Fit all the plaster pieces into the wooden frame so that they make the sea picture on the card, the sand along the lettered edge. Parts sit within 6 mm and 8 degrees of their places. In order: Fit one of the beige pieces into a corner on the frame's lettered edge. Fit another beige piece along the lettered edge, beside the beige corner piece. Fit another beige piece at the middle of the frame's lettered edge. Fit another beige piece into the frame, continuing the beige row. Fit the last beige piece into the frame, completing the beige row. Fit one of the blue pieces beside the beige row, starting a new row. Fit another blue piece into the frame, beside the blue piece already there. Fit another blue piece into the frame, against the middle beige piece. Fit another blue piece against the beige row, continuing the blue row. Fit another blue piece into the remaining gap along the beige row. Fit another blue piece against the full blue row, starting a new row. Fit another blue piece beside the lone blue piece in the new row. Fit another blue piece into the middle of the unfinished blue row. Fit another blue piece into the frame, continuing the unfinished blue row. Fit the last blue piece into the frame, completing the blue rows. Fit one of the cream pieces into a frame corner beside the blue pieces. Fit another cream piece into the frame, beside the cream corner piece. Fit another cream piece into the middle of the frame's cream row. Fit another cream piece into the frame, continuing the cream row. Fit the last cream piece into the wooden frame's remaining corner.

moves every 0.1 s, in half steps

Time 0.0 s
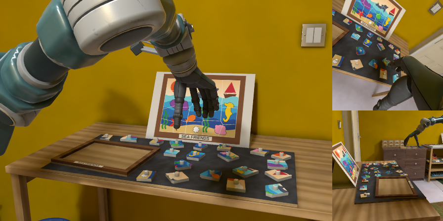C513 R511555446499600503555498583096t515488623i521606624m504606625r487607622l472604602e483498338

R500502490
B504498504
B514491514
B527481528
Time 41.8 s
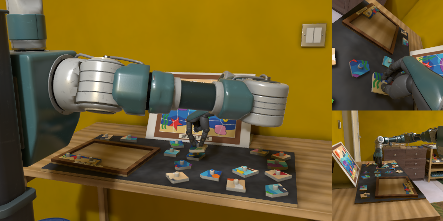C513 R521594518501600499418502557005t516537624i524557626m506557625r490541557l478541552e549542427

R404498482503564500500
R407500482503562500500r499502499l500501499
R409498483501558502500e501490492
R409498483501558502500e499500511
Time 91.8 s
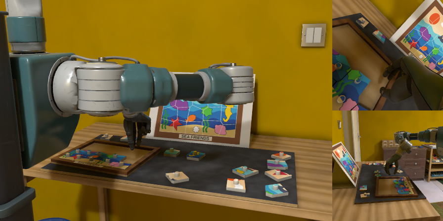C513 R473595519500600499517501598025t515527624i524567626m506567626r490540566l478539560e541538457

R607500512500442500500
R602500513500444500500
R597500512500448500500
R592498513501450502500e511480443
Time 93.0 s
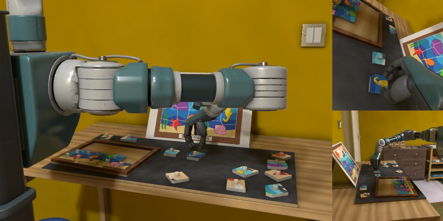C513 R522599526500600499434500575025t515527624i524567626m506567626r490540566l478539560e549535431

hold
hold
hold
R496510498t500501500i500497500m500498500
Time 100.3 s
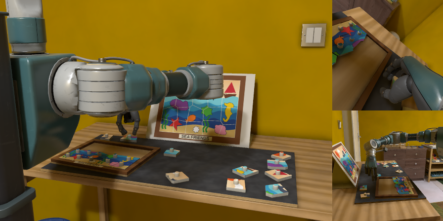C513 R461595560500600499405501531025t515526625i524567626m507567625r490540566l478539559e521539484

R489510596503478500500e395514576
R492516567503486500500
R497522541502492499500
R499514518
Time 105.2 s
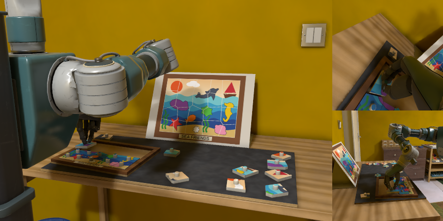C513 R423599544500600499530501596005t514536624i524556625m506557625r490542556l478542551e492523501

R497508500
R498510497
R498514497
R495514497
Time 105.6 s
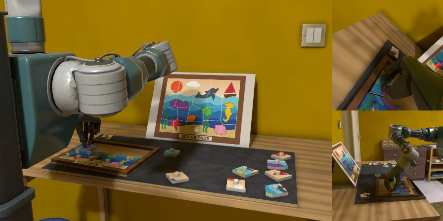C513 R423602544500600499530501596005t514536624i524556625m506557625r490542556l478542551e491525501

R495510497
hold
hold
Rt503511497i498494498r500501500
hold
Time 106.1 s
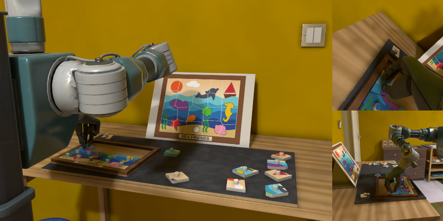C513 R423603544500600499530501596005t515536624i524556625m506557625r490543556l478542551e491526501

R497500500t502508497i498495498m500496498
Rt500503499i500498499m500499499
R499498498t499500500i501500500m500501500r500499500
Rt500499500i501501500m500502500
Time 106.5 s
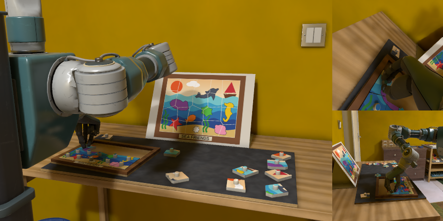C513 R422603544500600499529501596007t515535624i525556625m506557625r490543556l478542551e491526501

Rt500498500i500502500m500502500
Rt500498500i500503500m500503500
R499496498t500495500i499507500m500506500r500500501l500499501
R502484499t500494500i499509500m500507500r500498503
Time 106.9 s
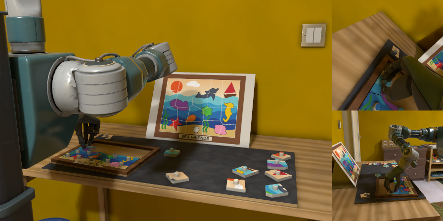C513 R423602544500600499530501596013t514532624i525560625m507561625r490542556l478542551e491526501

R512470496i499507500r500499506l501498505
R546466487t501497500l501499503e545472480
R584470477500496500500r500500503l501498504e581470461
R612482470500494500500r500500502l500499504e608478443
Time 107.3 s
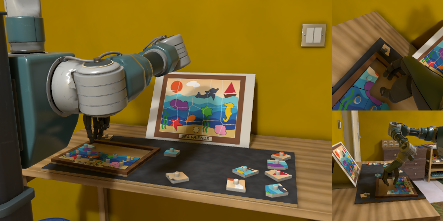C513 R435596541500600500528500596024t515527624i524567625m507566625r490541562l479539556e501521497

R622494467500494500500r500500502e610482430
R626500466500496500500r500500502
R626498466500496500500r500500502l501500502
R626498466499494498500r500500502e600498395
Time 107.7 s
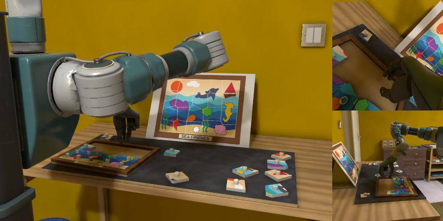C513 R462595534500600500524500597025t515527624i524567625m507566625r490541565l479539559e525519479

R625500467499494498500e588494386
R622500467500494500500e578502379
R623498466500496500500e567510375
R626498466499496498500e558512370
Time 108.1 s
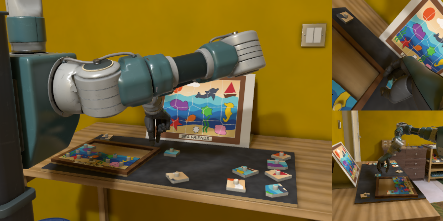C513 R489595527500600500520500598025t515527624i524567625m507566625r490541566l479539560e542519454

R625500467499494498500
R623498468500494500500e535534370
R625498467500494500500
R626500466
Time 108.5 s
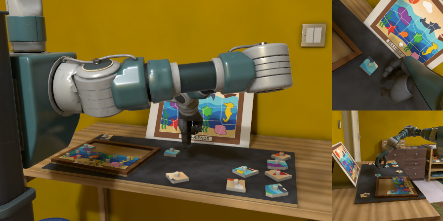C513 R516595520499600500516501599025t515527624i524567625m507566625r490541566l479539560e549524427

R626498466500494497500
R626498466500494497500
R625498467500494500500
R625498467500494500500
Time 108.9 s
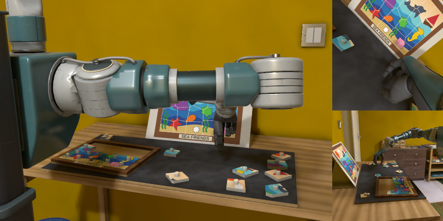C513 R544595513499600500512500599025t515527624i524567625m507566625r490541566l479539560e549530410

R625498467499494498500
R625498467499494498500
R623498468500494497500
R613502469500496497500
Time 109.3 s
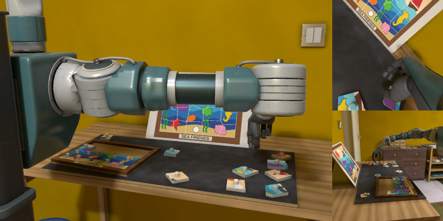C513 R571595506500600500508500600025t515527624i524567625m507566625r490541566l479539560e548532405

R598506473499496498500
R571512480500496500500
R544516488
R518510493500498497500
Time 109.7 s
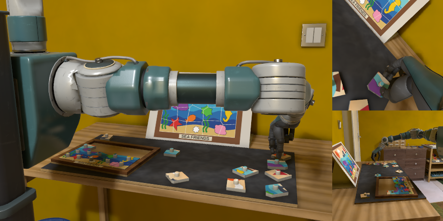C513 R585598502499600500506500600025t515527624i524567625m507566625r490541566l479539560e549532407

R503502498
hold
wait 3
R496498498
R494498499
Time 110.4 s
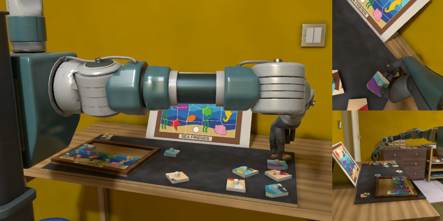C513 R585598502500600500506500600025t515527624i524567625m507566625r490541566l479539560e549532407

hold
hold
hold
R496512501t500505500i500495500m500496500
R496524501
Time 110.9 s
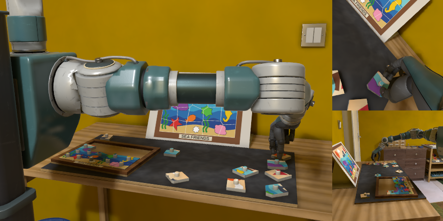C513 R585598502500600500506500600025t515527624i524567625m507566625r490541566l479539560e549532408

R496526501t500505500i500494500m500496500
R496518498t500504500i500494500m500496500
R496508498t500504500i500494500m500496500
Rt500504500i500494500m500496500
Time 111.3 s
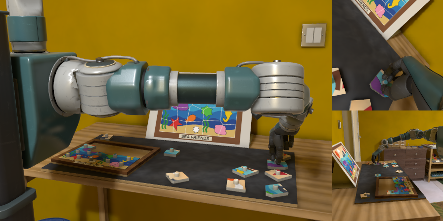C513 R584604503500600500506500600011t515534624i524559626m507560625r490541566l479539560e549532409

Rt500504500i500494500m500495500
Rt499500500i500499499m500498500
Rt500504498i499497498m500499499l500500499
Rt501509497i498496498m499498498r500500498l500500498
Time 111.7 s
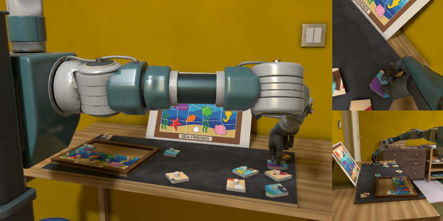C513 R584604503500600500506500600008t515534625i524556625m507558625r490541566l479539560e549532409

Ri499496499r500500497l501500497
hold
R497494500m500497499r500500497l501500497
R494488499r500500497
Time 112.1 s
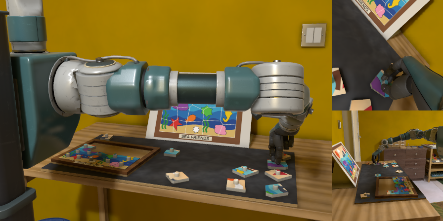C513 R584604503500600500506500600006t515536624i524556626m506558625r490541563l479539557e549532409

R486470501t501508498i499495498l500500497
R471456505500502500500m500496498r500500497
R439454513i499494498l500501498
R405464522500504500500t501509497r500501497l500501498
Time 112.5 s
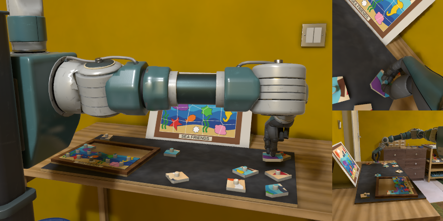C513 R578597504500600500507500600006t515536624i524556625m506558625r490540559l479539554e548532406

R382478528500504500500t501510497
R373492530500504500500t501511496m500496498l500501499
R370498529500504500500i498494498r500501498l500501499
R370500529501504502500m500495498
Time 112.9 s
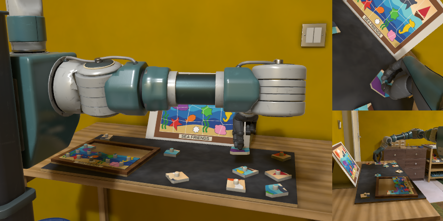C513 R553594510501600500510500600005t515537624i525555625m506558625r490541557l479540552e548532406

R370498529500504503500r499501499l500501499e504488540
R370498529500504503500e504482556
R370498529501504502500
R370500529500504500500
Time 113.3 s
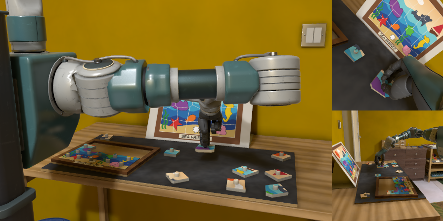C513 R525594517500600500513500599005t515537624i524555625m506558625r490542556l478541551e549529417

R370500529500506500500
R371500531e489482606
R370498529501504502500
R370498529501504502500
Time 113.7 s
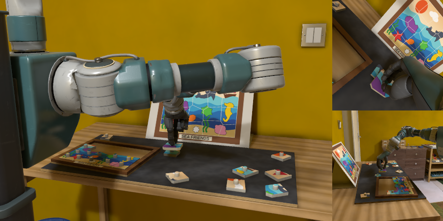C513 R502594523500600500515500599005t515537624i524555625m506558625r490542556l478541551e547526439

R372500528500506500500e459494625
R370498529e446494628
R370498529500504500500e433496625
R372500528500504500500e421500619
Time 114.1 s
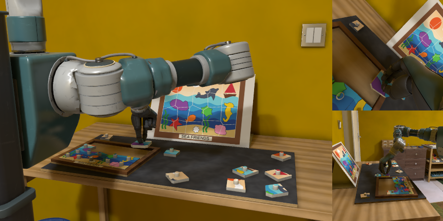C513 R471594530500600500519500598005t515537624i524555625m506558625r490542556l478541551e536524466

R373500530500504500500e410504612
R374500528501504502500e408506599
R385504525501504502500
R399510521500504500500
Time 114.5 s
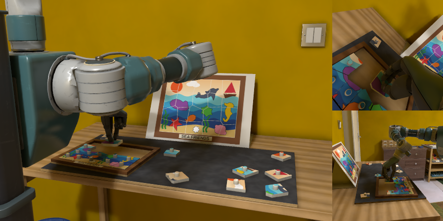C513 R445595537500600500522500598005t515537624i524555625m506558625r490542556l478541551e517526488

R428518516
R456522509
R481516502
hold
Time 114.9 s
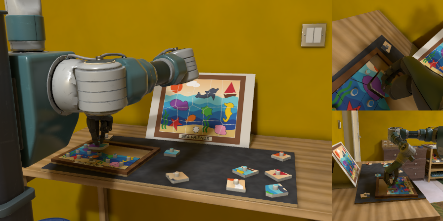C513 R435599539500600499523501597005t515537624i524555625m506558625r490542556l478541551e507530494

R499500498
hold
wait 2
R500500500
hold
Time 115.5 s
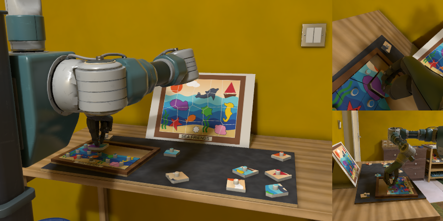C513 R435599539500600499523501597005t515537624i524555625m506558625r490542556l478541551e507530494

hold
hold
R498500497502502499500
R496500498502504499500t502510497r500501500
R496504498e492500503
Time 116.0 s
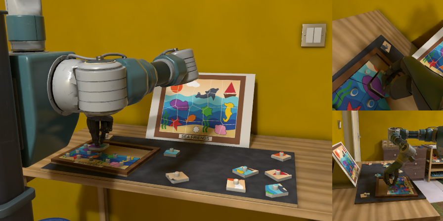C513 R435599539500600500524500597005t515537624i524555625m506558625r490542556l478541551e507530495

R496506498e498498501
R496510498e498504501
R495512497e497506502
R495514497
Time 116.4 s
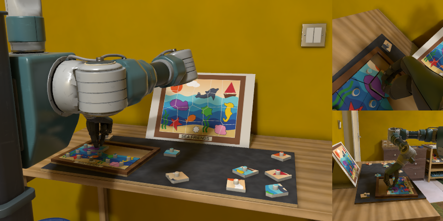C513 R435601539500600500525500597005t515536624i524555625m506558625r490543556l478541551e506530495

R495510497
R495506497
hold
hold
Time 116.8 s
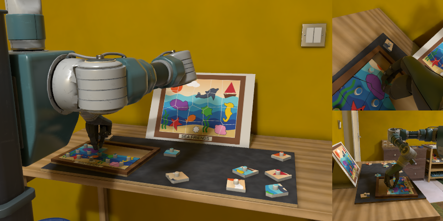C513 R434603539500600500525500597005t515536624i524555625m506558625r490543556l478541551e505531495

hold
Rt501505499i499497499m500498500
R499498498t499500500i500499500m500499500
Rt500499500i500501500m500501500
Rt500499500i500502500m500502500
Rt500498500i500503500m500503500
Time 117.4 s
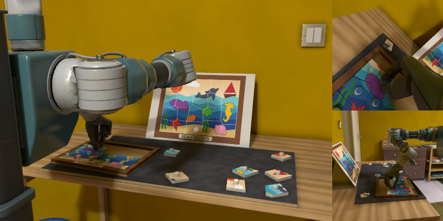C513 R434602539500600500525500597009t515534624i524557626m506560625r490543556l478541551e505531495

R499496498t500497500i500503500m500503500
R500484497t500492500i500510500m500508500r500499502l500500502
R508470494t500494500m500506500r500498506l500499503
R535466477i499506500m500504500r500499505l501498506
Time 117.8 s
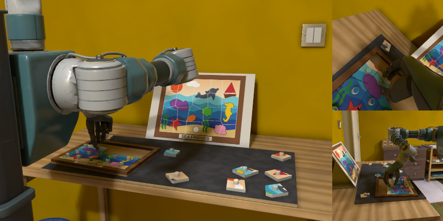C513 R435599538500600500525500597022t515528624i524565626m506566625r490542558l478541553e507529495

R566472458500498500500e569476452
R590484443t500499500r500500502l500500503e587478433
R601494438r500500502l500500502
R604498435r500500502
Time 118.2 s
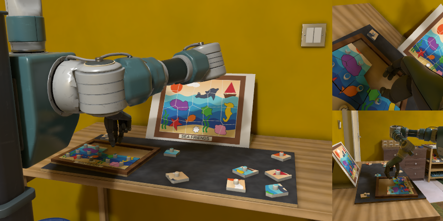C513 R456595526500600501524499597025t515527624i523567626m506567625r490541563l478540558e524526481

R604500435499498498500r500500502e592498388
R603500436l501500501e587496375
R603498436e577502359
R604498435498498501500r500499501e565506341
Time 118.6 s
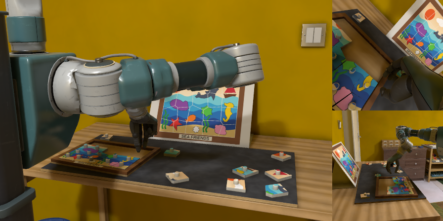C513 R478595512500600500523500597025t515527624i523566626m506567625r490541565l479539559e542526455

R604498435l500500501e553510325
R605500437r500499501e533518320
R604500435
R605500437499500498500
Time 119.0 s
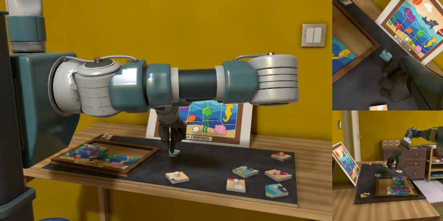C513 R501595498499600500522500598025t515527624i523566626m506567625r490540566l479539560e550529418

R604500435
R605498437500498497500
R607498435
R607500435500498500500e440536379
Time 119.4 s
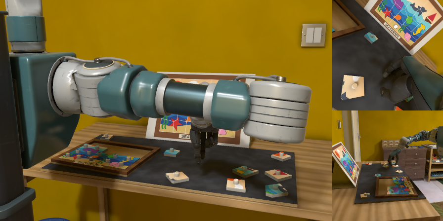C513 R524595485500600500521500598025t515527624i523566626m506567625r490540566l479539560e541537385

R605500437
R605500437
R605500437499498498500e457512442
R605498437e465514459
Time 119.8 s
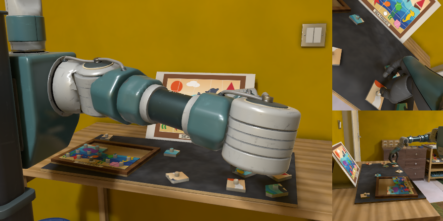C513 R546595471499600500520500598025t515527624i523566626m506567625r490540566l479539560e530541368

R604498438e474508470
R593504444e482506481
R579508452499498498500e491508492
R557514465e497510500
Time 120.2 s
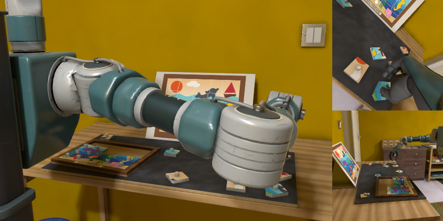C513 R564596461499600500520500598025t515527624i523566626m506567625r490540566l479539560e526543363

R535520477e500502500
R515514490e501502502
hold
hold
